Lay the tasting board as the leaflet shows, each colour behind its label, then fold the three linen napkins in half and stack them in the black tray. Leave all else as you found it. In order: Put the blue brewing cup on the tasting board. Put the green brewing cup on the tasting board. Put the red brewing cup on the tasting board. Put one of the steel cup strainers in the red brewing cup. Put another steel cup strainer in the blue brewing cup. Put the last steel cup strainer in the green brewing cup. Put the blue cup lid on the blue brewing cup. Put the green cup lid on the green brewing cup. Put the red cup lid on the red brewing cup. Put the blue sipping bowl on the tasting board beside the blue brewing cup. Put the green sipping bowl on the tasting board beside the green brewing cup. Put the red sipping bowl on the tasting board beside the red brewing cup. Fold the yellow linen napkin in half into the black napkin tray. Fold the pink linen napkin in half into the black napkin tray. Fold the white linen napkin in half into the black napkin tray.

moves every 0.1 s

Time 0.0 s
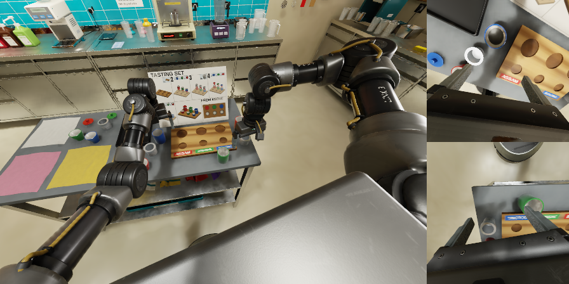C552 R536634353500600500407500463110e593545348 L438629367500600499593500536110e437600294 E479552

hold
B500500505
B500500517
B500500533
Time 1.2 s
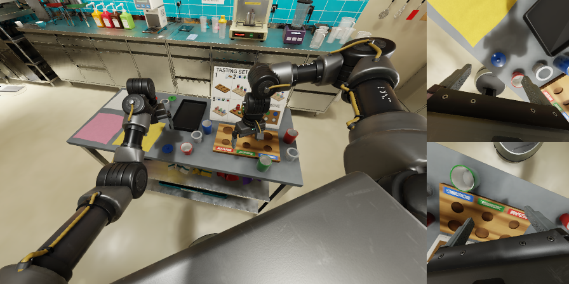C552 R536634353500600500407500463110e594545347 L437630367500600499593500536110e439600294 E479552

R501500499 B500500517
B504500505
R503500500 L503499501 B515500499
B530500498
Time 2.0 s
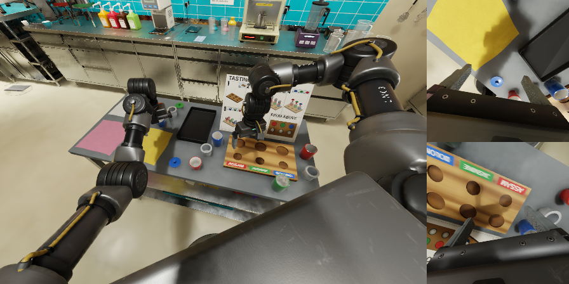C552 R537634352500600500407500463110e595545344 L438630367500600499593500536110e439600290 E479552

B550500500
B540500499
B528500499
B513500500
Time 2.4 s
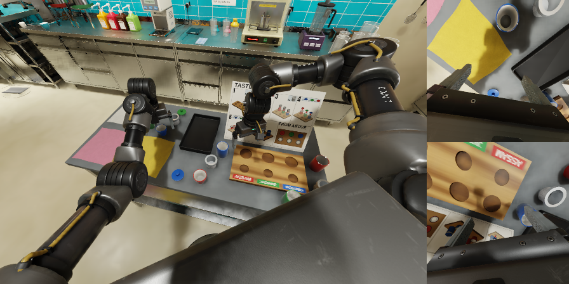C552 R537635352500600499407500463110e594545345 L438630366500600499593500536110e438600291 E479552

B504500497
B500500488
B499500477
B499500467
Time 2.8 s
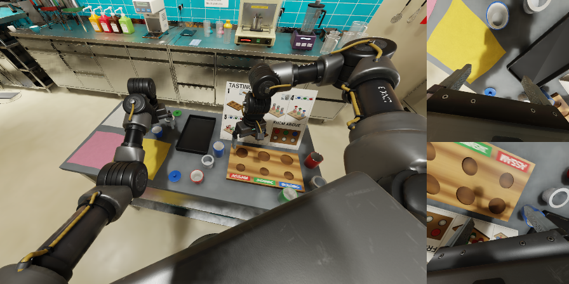C552 R536634353500600500407500463110e591546350 L438629367500600499593500536110e437600294 E479552

L502502502 B500500459
R501501501 L502501501 B500500450
B500500442
R502499497 B500500435
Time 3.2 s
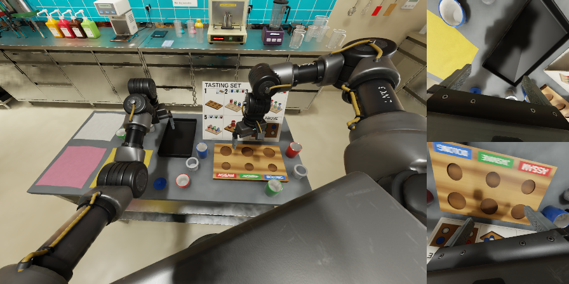C552 R537634353500600500407500463110e590545350 L438630367500600499593500536110e436600292 E479552

R502499498 L501498499 B500500430
L501499501 B500500426
L501500501 B500500422
B500500422
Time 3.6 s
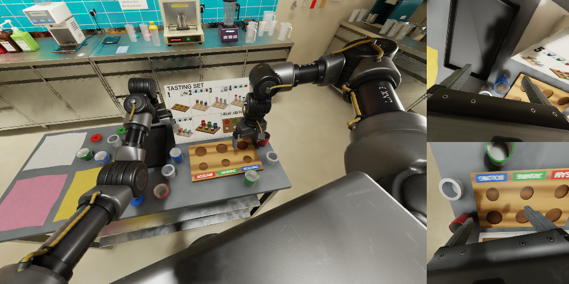C552 R537634352500600500407500463110e593545347 L438630367500600499593500536110e438600294 E479552

B500500421
B500500422
B500500423
B500500427
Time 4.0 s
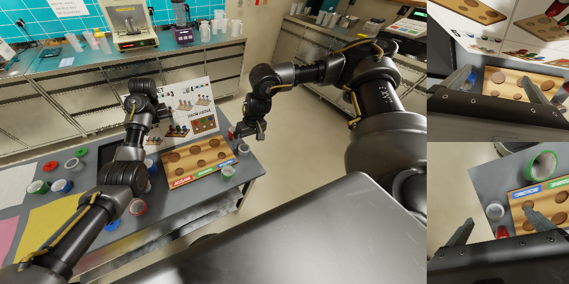C552 R537634353500600500407500463110e589545350 L438629367500600499593501536110e436600292 E479552

B500500432
B500500438
L499500499 B500500446
L498500499 B500500454
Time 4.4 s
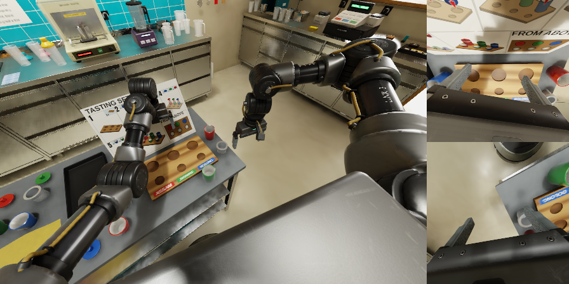C552 R537634353500600500407500463110e590546349 L438629367500600499593501536110e436600293 E479552

R498499500 B500500462
B500500472
B500500482
R498500500 L498500499 B500500492
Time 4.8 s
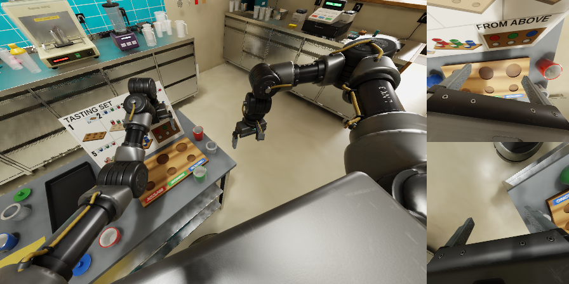C552 R536634353500600500407500463110e592545348 L438629367500600499593501536110e437600294 E479552

hold
L498500499
hold
hold
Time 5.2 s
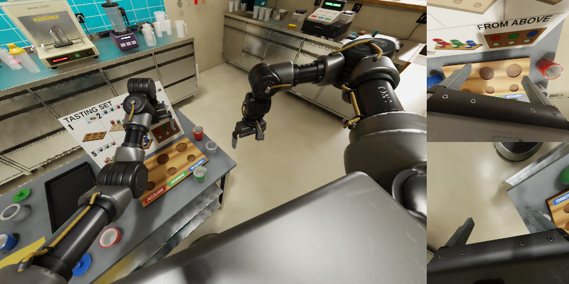C552 R536634353500600500407500463110e593545348 L438630367500600499593500536110e438600294 E479552

hold
E505500
E526498
E558496
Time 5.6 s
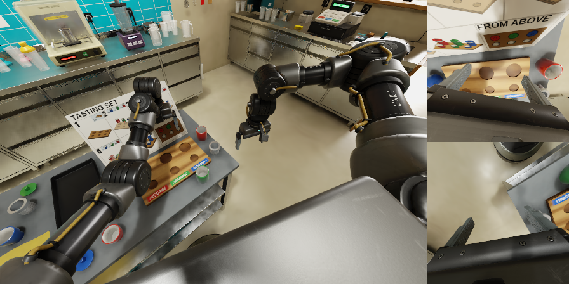C552 R543634350500600500405500469110e599546342 L446630370500600499595500531110e441600297 E482551

E591493
E613492
E618492
E604493
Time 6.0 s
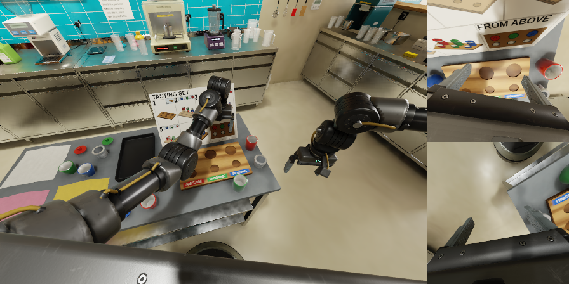C550 R587635323500600500400500509110e635546293 L505630380499600499600500491110e472601314 E505550

E574495
hold
hold
hold
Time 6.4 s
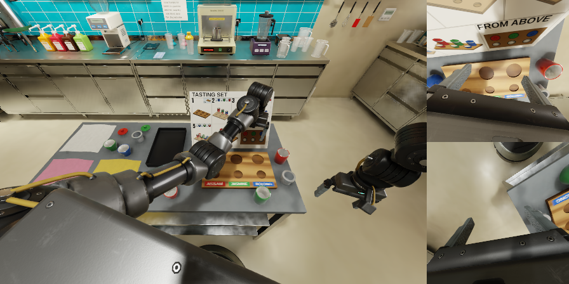C549 R608635298500600500406500534110e647546257 L543630374499600499594500466110e494601319 E520549

hold
hold
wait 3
L499498503503499501500
L498495507508499503500
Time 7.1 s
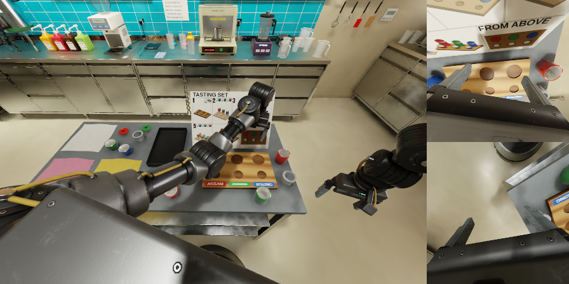C549 R608635298500600500406500534110e647546257 L543630374499600501594502466110e494601319 E520549

L498491512513498504500
L498488514518498505500e493502504
L500486514521498505500e492503504
L502485513524498503500e490503506
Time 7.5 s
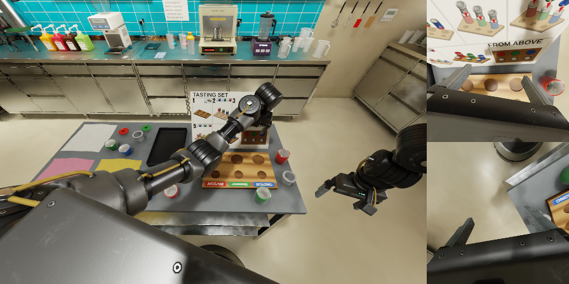C549 R608635298500600500406500534110e647547257 L542625380491596527594517471110e491602321 E520549

L504485511525500502500e488504506
L506486506524502500500e487504507
L507489501523504499500e488504506
L507493496520505498500e489503505
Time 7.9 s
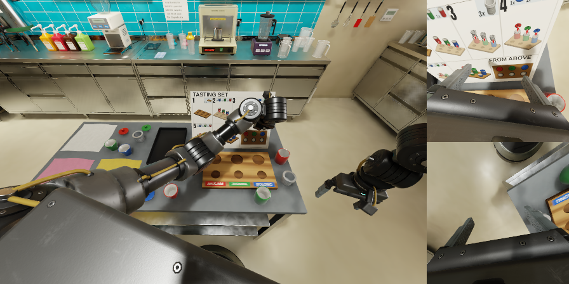C549 R608635298500600500406500534110e647546256 L545619382492577564593528478110e486604324 E520549

L507497494516505497500e489503505
L506500493511505497500e491502504
L503501494508505498500e493502503
L502501496505504499500e496501501
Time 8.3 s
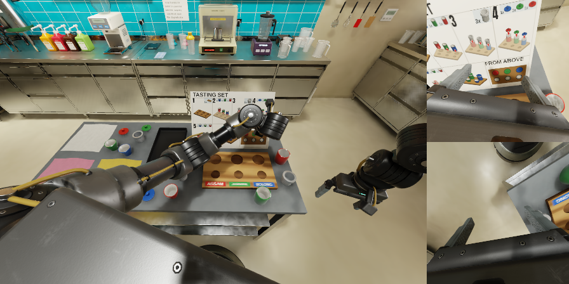C549 R608635298500600500406500534110e647546257 L547619380500564576592529475110e481605325 E520549

L500501498
hold
hold
L500500500
L500499501500500499500
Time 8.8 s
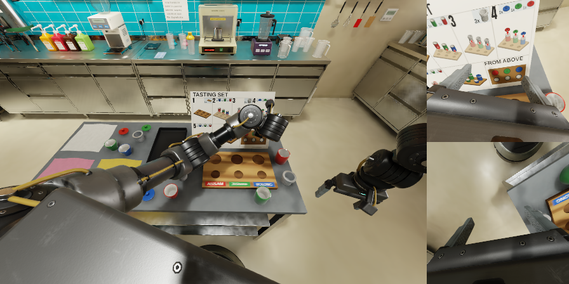C549 R608635298500600500406500534110e647546257 L547619379500564577592529475110e481605325 E520549

L502495502502501498500
L505490504504503497500
L508484507506506495500
L510479508508509493500
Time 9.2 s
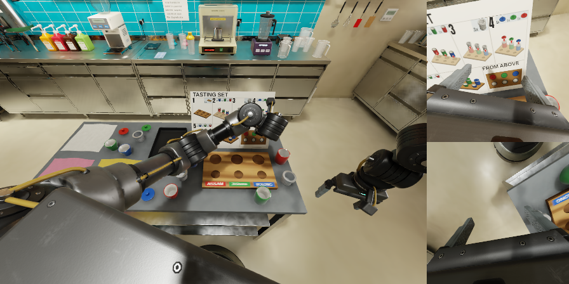C549 R608635298500600500406500534110e647546257 L549616381505561579592527473110e478602329 E520549

L511477506509512492500
L509480503508515493500e474472526
L505485500505516494500e471467527
L498493497502517497500e466462527
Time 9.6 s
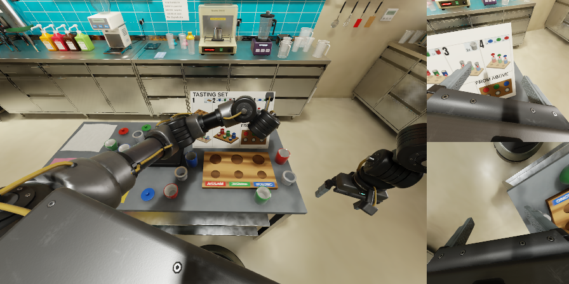C549 R608635298500600500406500534110e647546256 L554606383530548583588521457110e468590340 E520549

L488504494498518500500e459458526
L474516492493516503500e455456523
L459525491489513506500e453454517
L444532489484509509500e452454512
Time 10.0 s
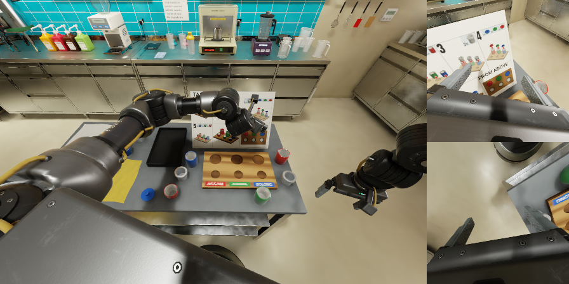C549 R608635298500600500406500534110e647546256 L546610380545553572576519438110e449571350 E520549

L431536487481504511500e452456507
L421536484479500513500e453458502
L416534480477496513500e455460499
L416529476477493512500e457465494
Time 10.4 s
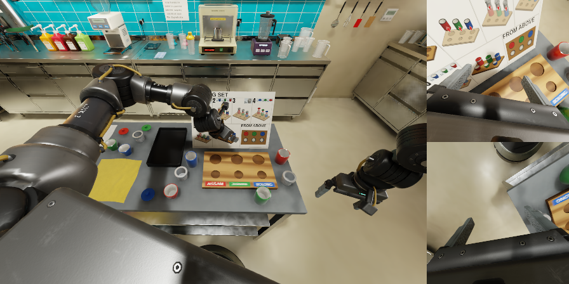C549 R608635298500600500406500534110e647546256 L511627373536579549571511431110e428553351 E520549

L421523473478491511500e462470492
L431517472480491510500e468477491
L444512473483492508500e473482491
L458508477487493506500e482489493
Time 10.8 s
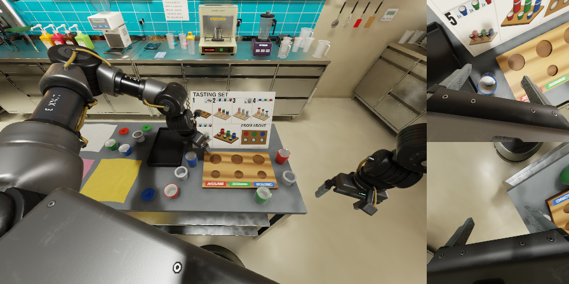C549 R608635298500600500406500534110e647546256 L481635361519594527579502439110e413543347 E520549

L473504485491495504500e488492495
L487502492495497502500
hold
L500500500500500501500
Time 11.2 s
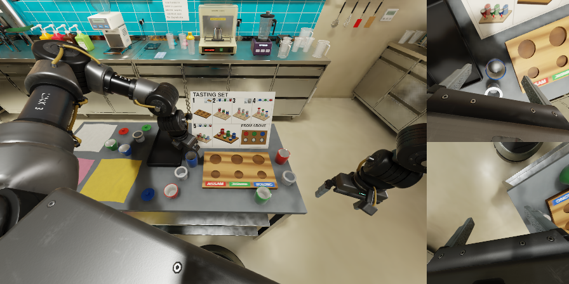C549 R608635298500600500406500534110e647546257 L473636357515597520582499443110e409541346 E520549

hold
hold
hold
hold
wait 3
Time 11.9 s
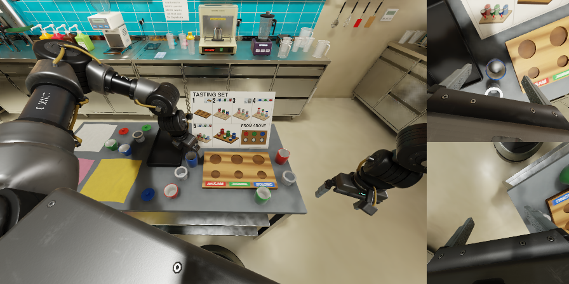C549 R608635298500600500406500534110e647546256 L473636357514597520582500443110e409541346 E520549

L500505500500500500492
L500511501500500500479
L500516502
L500519501500500500489
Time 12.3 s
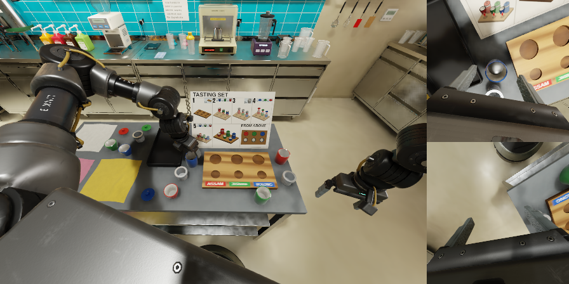C549 R608635298500600500406500534110e647546257 L473641357514597520582500443089e410544347 E520549

L500522501
L499525501
L500523500
L500518500
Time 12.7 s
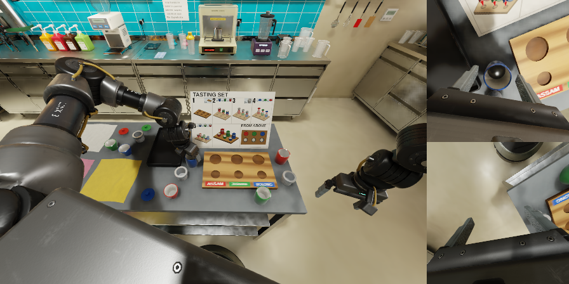C549 R608635298500600500406500534110e647546256 L473651358514597520582500443082e411552347 E520549

L500514500e503507501
L499510500500500500497
L500504499500500499497
L500501499
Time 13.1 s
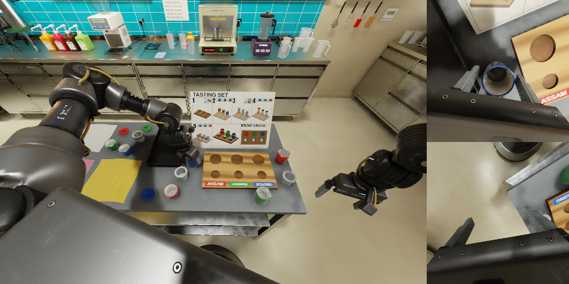C549 R608635298500600500406500534110e647546256 L473655358514597520582500443079e411554347 E520549

L500500500500500500500
hold
hold
hold
L500500500500500500496
